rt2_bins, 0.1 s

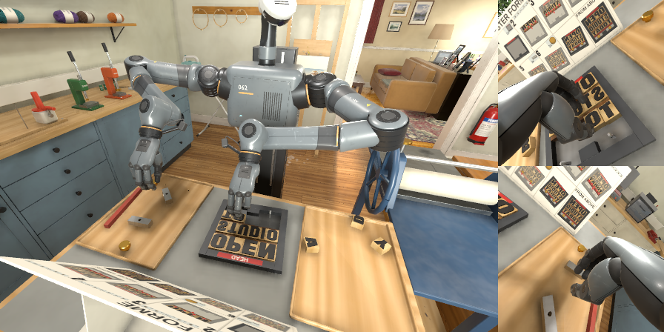R 505 -232 113, 0 0 -100, 100 9 0, 18, tips 17 30 123, 25 64 125, 6 64 125, -13 40 67. L 481 37 71, 0 0 -100, -100 -7 0, 39, tips 17 -19 123, 26 -75 125, 6 -74 124, -13 -40 66. Base. Camera 945 201 538, -80 -23 -55, -29 96 2

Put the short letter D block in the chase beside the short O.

0 128 128 128 128 128 128 208 128 128 128 128 128 128 128 128 128 128 128 128 128 128 134 128 128 128 153 128 128 128 128 128 128 128 128 128 128 128 128 128 128 128
